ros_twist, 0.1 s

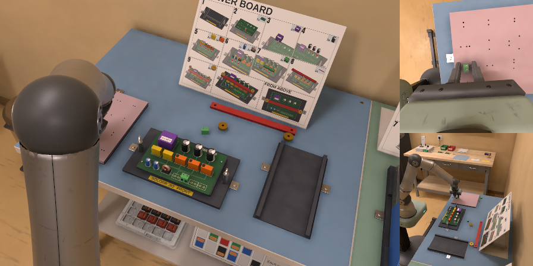R 429 283 20, -2 38 -92, 100 3 0, 25. Base. Camera -12 -209 760, 61 22 -76, 40 -91 6

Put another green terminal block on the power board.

twist: {linear: {x: 0.000, y: 0.000, z: 0.000}, angular: {x: 0.00, y: 0.00, z: 0.00}}
gripper: {position: 0.000}
cmd_vel: {linear: {x: 0.000, y: 0.000}, angular: {z: 0.00}}
